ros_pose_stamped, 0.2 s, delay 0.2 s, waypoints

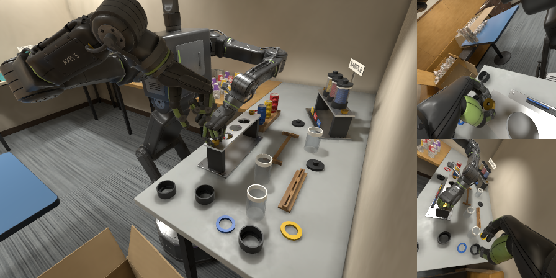R 403 -371 363, 0 0 -100, 46 89 0, 18, tips 15 30 124, 24 63 125, 6 63 125, -10 40 66, -21 39 60. L 293 -134 147, 0 0 -100, 52 85 0, 22, tips 17 -28 124, 23 -65 125, 7 -64 125, -10 -42 56, -22 -42 51. Base. Camera 683 -685 573, -52 67 -53, 81 58 -6
right_pose: {position: {x: 0.4026, y: -0.3715, z: 0.3629}, orientation: {x: -0.237, y: -0.972, z: 0.002, w: 0.002}}
right_gripper: {position: 0.0177}
right_thumb: {thumb_x: 0.0149, thumb_y: 0.0304, thumb_z: 0.1243}
right_index: {index_x: 0.0240, index_y: 0.0631, index_z: 0.1249}
right_middle: {middle_x: 0.0062, middle_y: 0.0632, middle_z: 0.1251}
right_ring: {ring_x: -0.0097, ring_y: 0.0398, ring_z: 0.0661}
right_little: {little_x: -0.0209, little_y: 0.0394, little_z: 0.0598}
left_pose: {position: {x: 0.2929, y: -0.1345, z: 0.1473}, orientation: {x: 0.271, y: 0.963, z: 0.002, w: 0.002}}
left_gripper: {position: 0.0218}
left_thumb: {thumb_x: 0.0166, thumb_y: -0.0276, thumb_z: 0.1238}
left_index: {index_x: 0.0233, index_y: -0.0648, index_z: 0.1249}
left_middle: {middle_x: 0.0065, middle_y: -0.0641, middle_z: 0.1254}
left_ring: {ring_x: -0.0101, ring_y: -0.0421, ring_z: 0.0561}
left_little: {little_x: -0.0219, little_y: -0.0422, little_z: 0.0510}
base: {forward: 0.0000, left: 0.0000, turn_left: 0.000}

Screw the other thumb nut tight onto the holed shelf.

right_pose: {position: {x: 0.4030, y: -0.3710, z: 0.3629}, orientation: {x: -0.237, y: -0.972, z: 0.002, w: 0.002}}
right_gripper: {position: 0.0176}
right_thumb: {thumb_x: 0.0148, thumb_y: 0.0304, thumb_z: 0.1238}
right_index: {index_x: 0.0240, index_y: 0.0629, index_z: 0.1249}
right_middle: {middle_x: 0.0061, middle_y: 0.0630, middle_z: 0.1246}
right_ring: {ring_x: -0.0097, ring_y: 0.0398, ring_z: 0.0660}
right_little: {little_x: -0.0207, little_y: 0.0394, little_z: 0.0599}
left_pose: {position: {x: 0.2925, y: -0.1349, z: 0.1483}, orientation: {x: 0.481, y: 0.877, z: 0.002, w: 0.001}}
left_gripper: {position: 0.0078}
left_thumb: {thumb_x: 0.0170, thumb_y: -0.0448, thumb_z: 0.1191}
left_index: {index_x: 0.0219, index_y: -0.0559, index_z: 0.1222}
left_middle: {middle_x: 0.0061, middle_y: -0.0547, middle_z: 0.1213}
left_ring: {ring_x: -0.0096, ring_y: -0.0409, ring_z: 0.0571}
left_little: {little_x: -0.0213, little_y: -0.0414, little_z: 0.0512}
base: {forward: -0.0004, left: 0.0001, turn_left: 0.000}
